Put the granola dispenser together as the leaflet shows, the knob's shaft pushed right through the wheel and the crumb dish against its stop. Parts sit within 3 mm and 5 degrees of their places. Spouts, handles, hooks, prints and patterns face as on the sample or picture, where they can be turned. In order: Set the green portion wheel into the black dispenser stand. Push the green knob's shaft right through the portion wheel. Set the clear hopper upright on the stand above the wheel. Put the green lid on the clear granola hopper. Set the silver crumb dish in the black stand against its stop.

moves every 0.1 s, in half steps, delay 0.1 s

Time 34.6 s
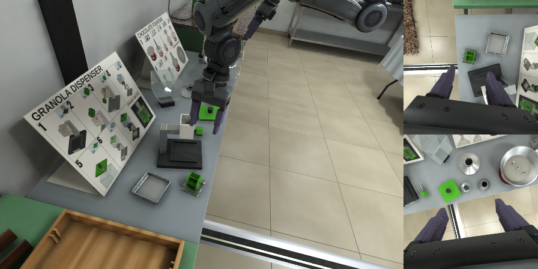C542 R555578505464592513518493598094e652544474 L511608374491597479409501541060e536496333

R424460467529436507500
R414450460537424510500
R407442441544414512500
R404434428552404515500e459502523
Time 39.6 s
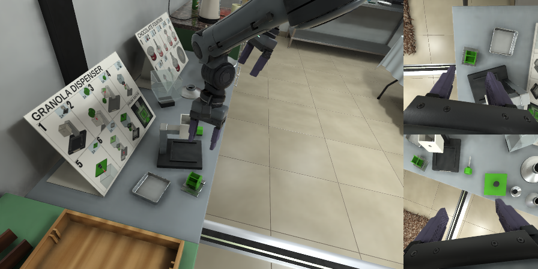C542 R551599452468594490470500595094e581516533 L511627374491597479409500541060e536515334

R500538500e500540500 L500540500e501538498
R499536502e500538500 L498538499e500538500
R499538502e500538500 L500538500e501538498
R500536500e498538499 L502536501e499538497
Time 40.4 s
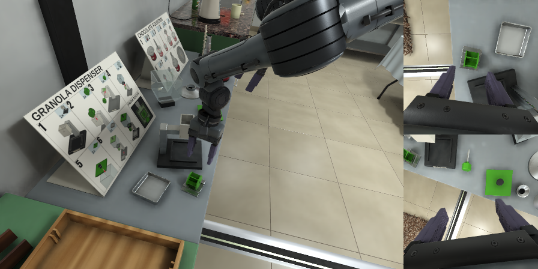C542 R551612452467594489470500595094e581529533 L512640374491597479409501541060e536528333

hold
hold
R490518493500504507468 L498516496502500501500
R478536486498510513500 L495534492503500499500
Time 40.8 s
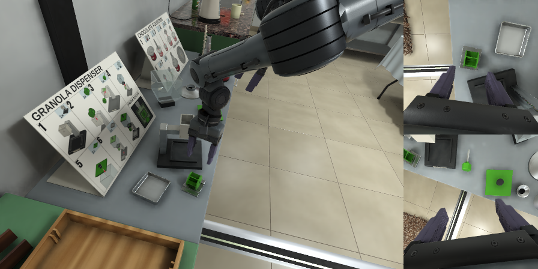C542 R551613452467594490471500596094e581530533 L511641375491597479409500541060e536529333

R468556479497514519500 L498542489
R459570478496516524500 L497536493
R455578478496518524500e482522462 L498522496
R453580477496518524500
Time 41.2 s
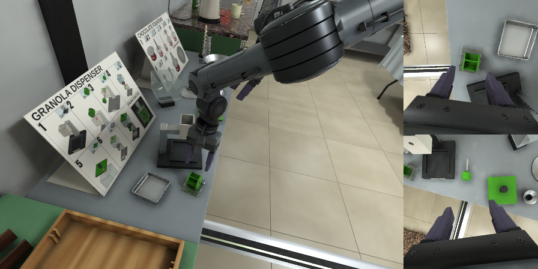C542 R543626448453588493482498598062e581537527 L511649373492598480409501541060e538532335

R452578475497516527500
R454578475498516525500
R456576476496516524500
R456574476496514521500
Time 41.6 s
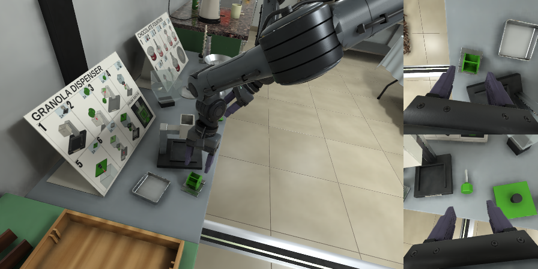C542 R533644442437578498495498600062e574544510 L511649373492598480409500541060e538532335

R459562483497510515500
R463550488498506511500
R467540495
R474530500
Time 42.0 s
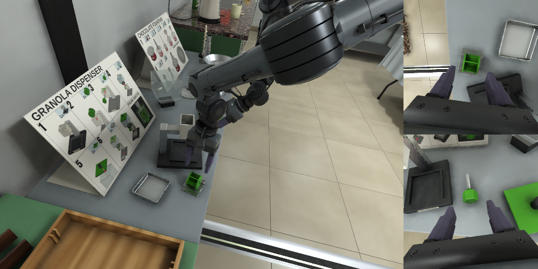C542 R525657439429571501502500600062e576551497 L510649373492598480409500541060e538532335

R484514502
R494504501
hold
hold
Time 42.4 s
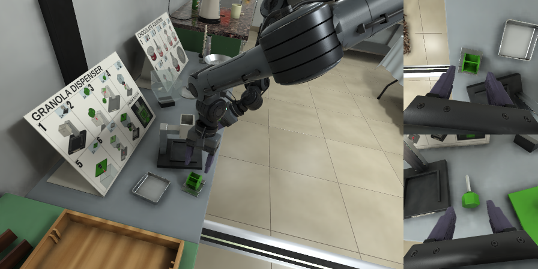C542 R522660439429571501502500600062e576552495 L510649373492598480409500541060e538532335

L501516496
L498532492502500501500
L500536493503502499500
L499530494
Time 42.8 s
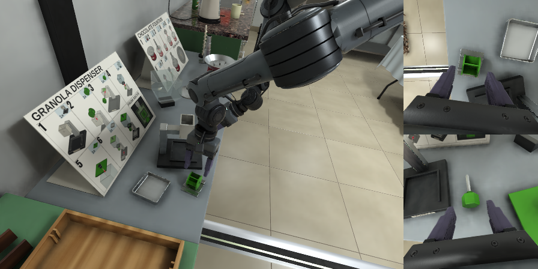C542 R522660439429571501501500600062e576552495 L510655371492598481409500541060e539535336

L496524495
L498522496
L499514497
hold
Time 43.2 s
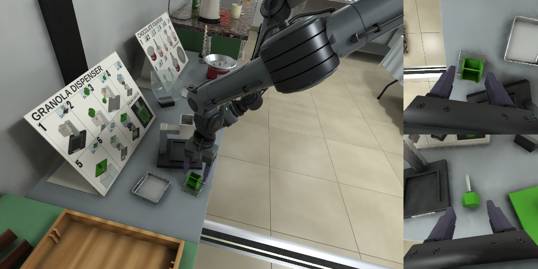C542 R522660439429571501501500600062e576552495 L510659370492598481409500541060e540537337

hold
L500498500500500500472
hold
hold
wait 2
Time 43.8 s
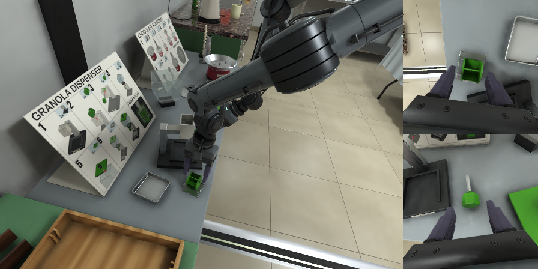C542 R522660439429571501501500600062e576552495 L510659370492598481409500541058e540537337

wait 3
L500500500500500500492
hold
hold
L500480500
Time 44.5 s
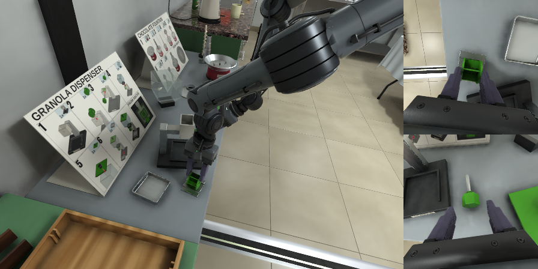C542 R522660439429571501501500600062e576552495 L510659370492598481409500541038e540537337

L499456502
L495436504500498500500
L496426509503494499500e485458476
L491418521506488499500
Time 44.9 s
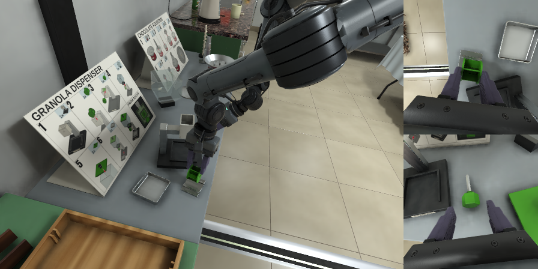C542 R522660439429571501501500600062e576552495 L509646372492598482408499540038e538530332

L486412532507484497500
L485412538507482497500
L483412541508480498500
L483416541509478497500
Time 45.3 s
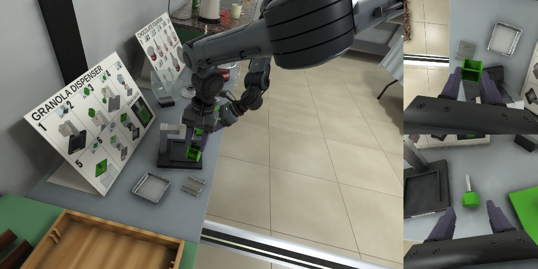C542 R522660439429571501501500600062e576552495 L506626380495599487404498527038e535522330

L482418546509478497500e481456511
L482426560511478498500e472442527
L480436571511476498500e473446537
L483452577511478498500e479472546
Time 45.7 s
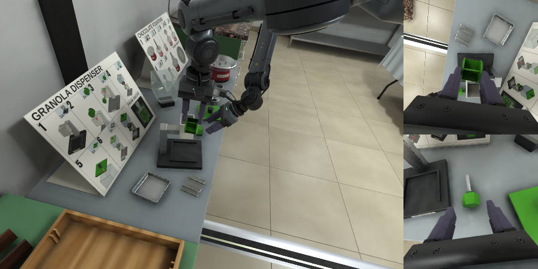C542 R522660439429571501501500600062e576552495 L502610392498600495400499509038e530511335

L485470578509480497500e486492551
L490494563507486497500
L493514541504492501500
L498528518
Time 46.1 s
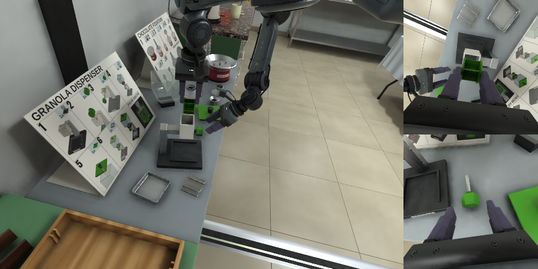C542 R522660439429571501502500600062e576552495 L500608406500600500400500498038e528512344

L499532504
L498520499500500500500
hold
hold
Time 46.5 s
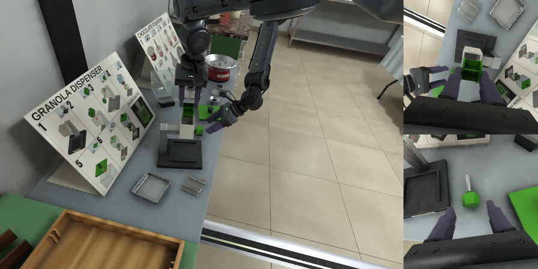C542 R522660439429571501501500600062e576552495 L499612406500600500400500498038e528514346

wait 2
L500500500
L500504500
L500510500
L502516501500498500500
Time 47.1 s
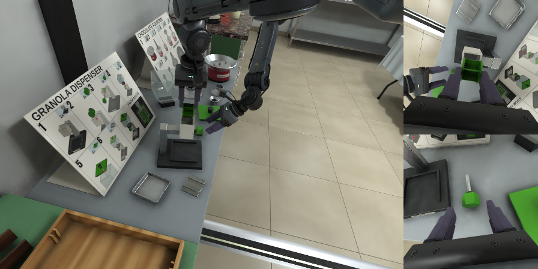C542 R522660439429571501501500600062e576552495 L499613406500600500400500498038e528515346

L502520501
L500522500
L498522499
L500524500
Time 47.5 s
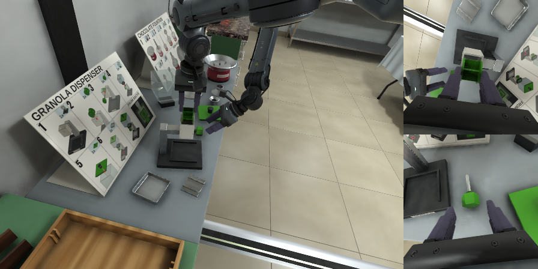C542 R522660439429571501501500600062e576552495 L499618406500600500400500497038e529517347

L502526501
L500526500
L500526500
L500524500
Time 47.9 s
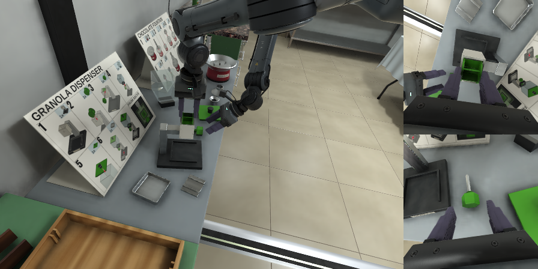C542 R522660439429571501501500600062e576552495 L500624406500600500400500497038e530520348

L500520500
L500514500
hold
hold
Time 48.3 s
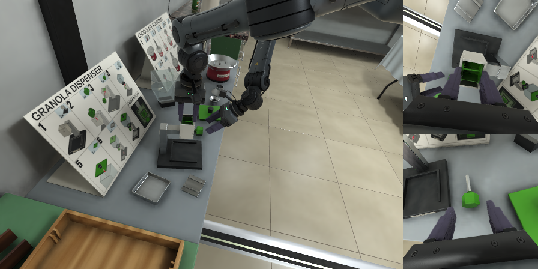C542 R522660439429571501501500600062e576552495 L499627406500600500400500497038e530522349

L500500500500500500514
hold
hold
hold
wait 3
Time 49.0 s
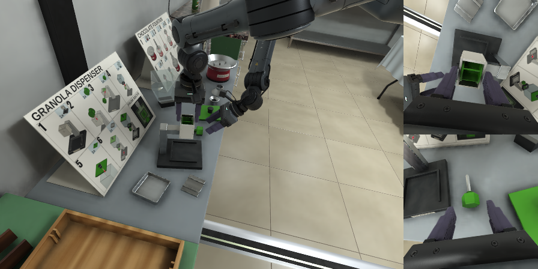C542 R522660439429571501501500600062e576552495 L499627406500600500400500497052e530522349

hold
R489510498 L500478500
R479522499 L500456500500502500500
R475524498500502500500 L494448498500510500500
R476522501 L489456498501520498500
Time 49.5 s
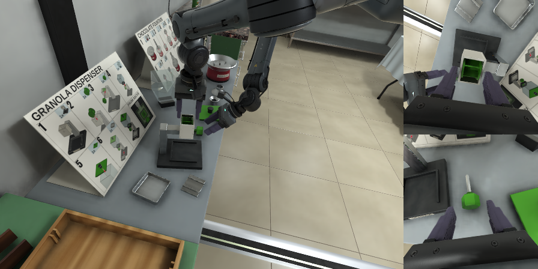C542 R519663439429571501502500600062e577554491 L499621406500600500400500498052e529518347

R479520499 L486478500501528498500e492474505
R483518501 L483498501500532500500
R484516502 L483508501500534500500
R489514502500500500472 L486510500500536500494
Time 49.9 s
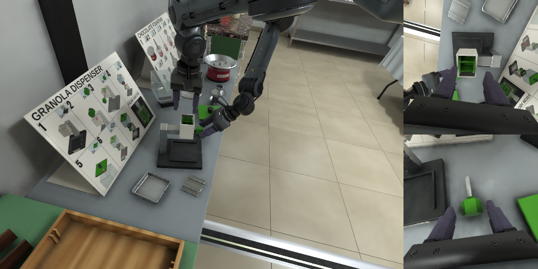C542 R514667439429571502502500600062e579557486 L496617406500600501402500520052e528514349

R493506500 L487508498499536502500
R497502501 L487506501500534500500
L490504501500534500500
R500500500 L493502500502534501500
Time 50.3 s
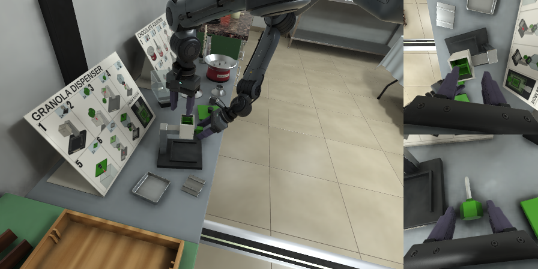C542 R513668439429571502502500600058e580557485 L493618406501600500411500546046e527513352

L496502499502536501500
L496502499500536500500
L497502501500534500500
L497502501500534500500
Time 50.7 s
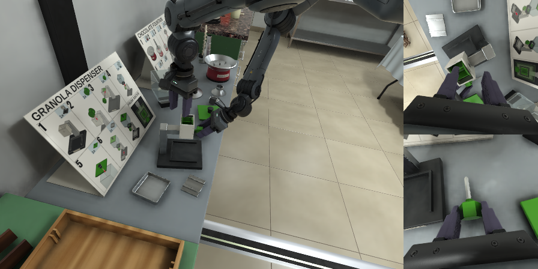C542 R513668439429571502502500600042e580557485 L492619406500600501427500568046e527512353

R500500500500500500490 L497500501500536500500
R500500500 L497500501499536502500
L496500499499534502500
L496502499500534500500
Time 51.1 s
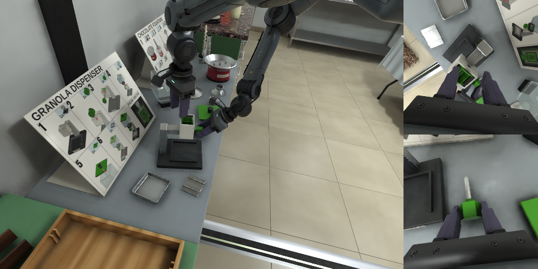C542 R513668439429571502502500600042e580557485 L492619406500600500448500585046e526510354

L496500499500534500500e496486509
L493500500500534500500
L490500501500536500500
L491502499500536500500
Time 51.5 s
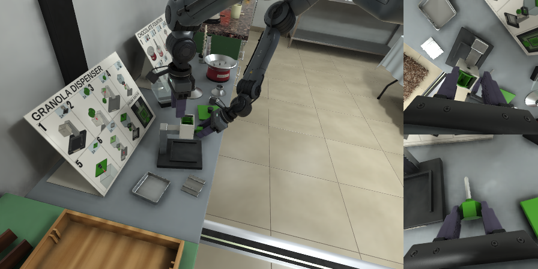C542 R513668439429571502502500600041e579557485 L490619406500600500472500596046e526508357

L491508499500534500500
L492518502500530500500
L497530501500518500500
L500534500
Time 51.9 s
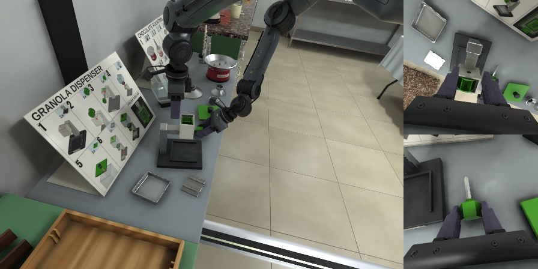C542 R513668439429571502502500600041e579557485 L488622406500600500496500600046e526509360

L503524499500502500500
hold
hold
hold
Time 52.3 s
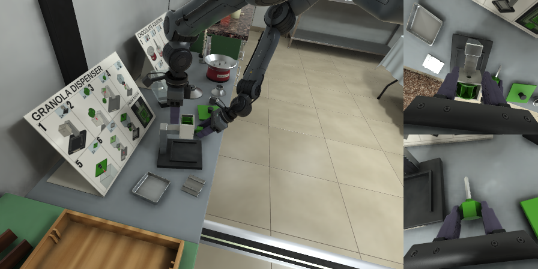C542 R513668439429571502502500600041e579557485 L489626406500600500498500600046e527511361

hold
R500480500 L498514499
R501458498 L500528500
R503440495 L501540503
R511436483 L502542501
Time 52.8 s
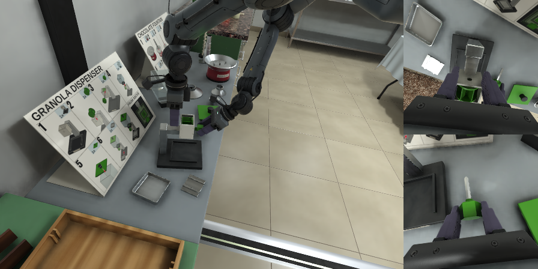C542 R513662439429571502502500600041e576553491 L489630406500600500498500600046e528515363

R527442463500498500500 L503542499
R541452445 L501540498
R547454435500498500500 L506532499
R548450434500496500500 L506524499500500500475
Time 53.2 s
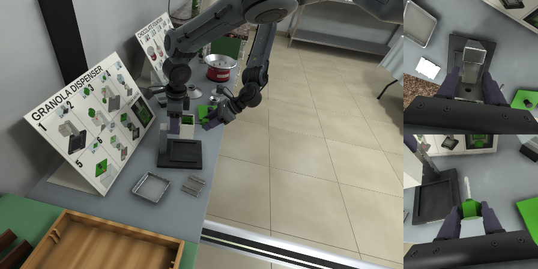C542 R520650429429571501501500600041e573550494 L489639406501600500498500600046e530522367

R547448432 L502512501
R541448434500498500500
R538452434500498500500
R530460443500498500500
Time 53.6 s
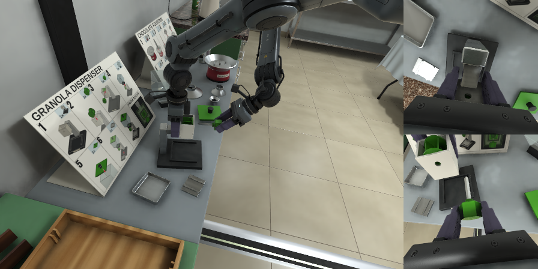C542 R530638415429571499499500600041e572550490 L489642406500600500498500600044e531523368

R510472459500498500500
R486484477
R471494490
R469498496
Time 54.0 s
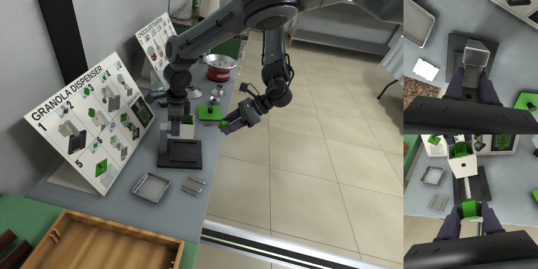C542 R530633407430571499498500600041e572550487 L489642406500600500498500600030e531523367

R479500499
hold
hold
hold
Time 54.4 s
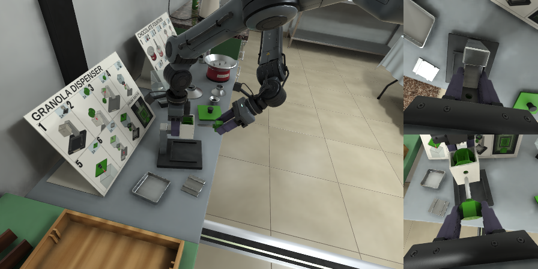C542 R527633407430571499498500600041e572550486 L489642406500600500498500600030e531523367

R493498503
R486498503500498500500
R483500503
R483500501
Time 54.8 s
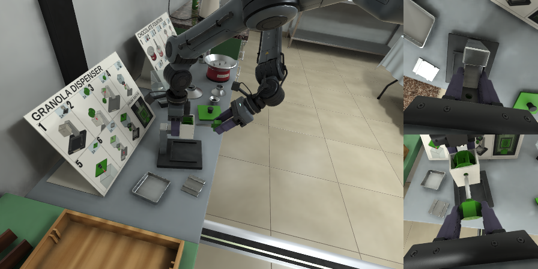C542 R525633407430571498497500600041e572550487 L489642406500600500498500600030e531523367

R483500501
R484500499
R481500500 L504500501
R478500500 L508500503502500501500
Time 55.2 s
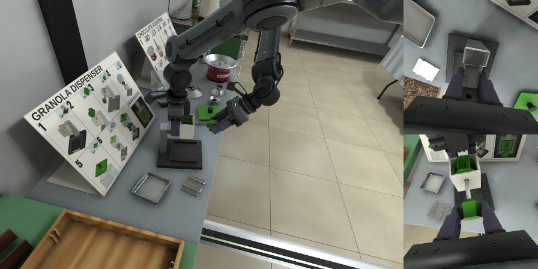C542 R521633407430571498497500600041e572550486 L489642406500600500497500600030e531523367

R478498500 L511500502
R478500500 L513500502
R483500501
hold
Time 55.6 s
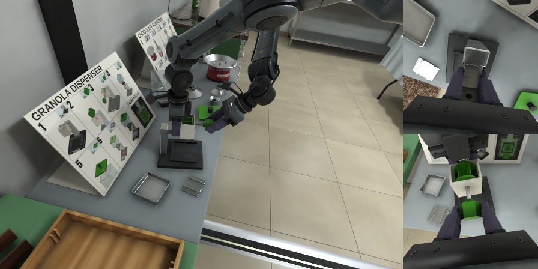C542 R517633407430571498497500600041e572550485 L490642406500600500498500600030e530523366

L508500503
hold
R494500501
R486500500
R478500500
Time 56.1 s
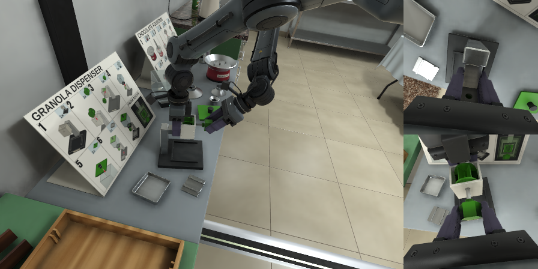C542 R517633407430571498497500600041e572549485 L490642406500600500498500600030e530523366

R474500500
R472500499501500503500
R474500500
R477498499
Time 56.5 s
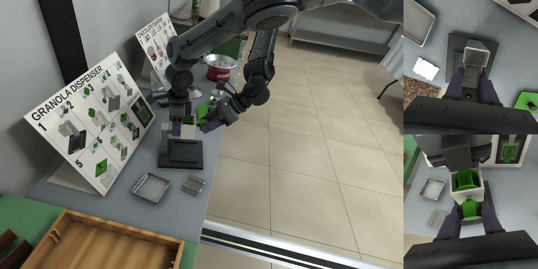C542 R512633406429571499497499600041e571549483 L490641406500600500498500600030e530523366

L503500502
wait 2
R496498499 L505500503500498500512
R498498499500500500515
hold
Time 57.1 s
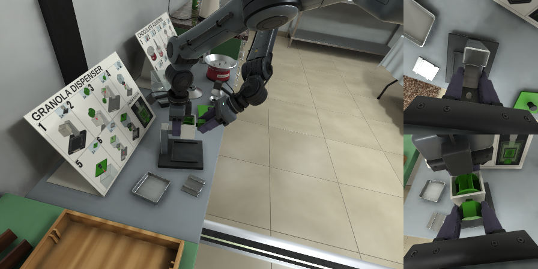C542 R511633406429571499497499600041e571549483 L490641406500600500497500600030e530523366

hold
R499500502 L504502498500500500500
hold
R502502501
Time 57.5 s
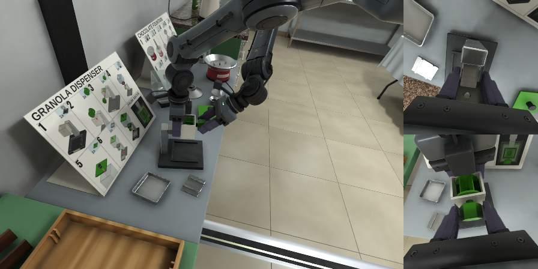C542 R511633406429571499497499600056e571549483 L491641407500600501498499600042e530522366

hold
hold
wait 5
R521484501 L502476497
R538466504 L499450497
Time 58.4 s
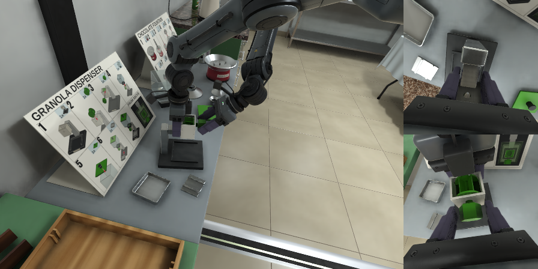C542 R513632407429571499497499600056e571549484 L491640406500600500497500600042e530521365

R543454507500498500500 L495428497e481442466
R537452517501496498500 L492420495501500503500e480434468
R514460540502494494500 L485432486500502507500e489446459
R488472562502492489474 L481456474502504511500e495464449
